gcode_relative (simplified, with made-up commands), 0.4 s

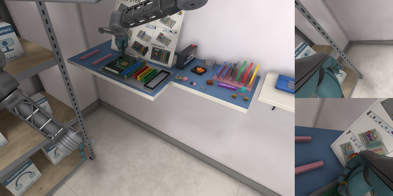R 525 15 916, 0 0 -100, 99 12 0, 5, tips 16 39 123, 24 56 124, 6 63 125, -10 40 60. L 75 112 632, -1 0 -100, -88 -48 1, 96, tips 15 12 123, 21 -106 124, 4 -106 125, -13 -107 122. Camera -371 -267 1364, 76 11 -64, 15 -99 0

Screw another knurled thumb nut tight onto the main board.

T1 G91 G1 X1.7 Y0.8 Z-1.1 A0.1 B0.0 C-18.7 S0.0
T1 M100 (ring) 0.0 1.1 -2.4
